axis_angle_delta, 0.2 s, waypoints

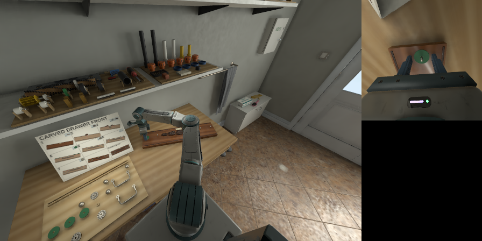R 631 -120 45, -1 1 -100, 87 -50 -1, 50. Base. Camera -14 94 764, 55 -50 -67, -67 -74 0

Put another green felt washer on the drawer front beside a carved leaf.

position: -0.3 0.8 2.8
base: 0.0 0.0 0.0
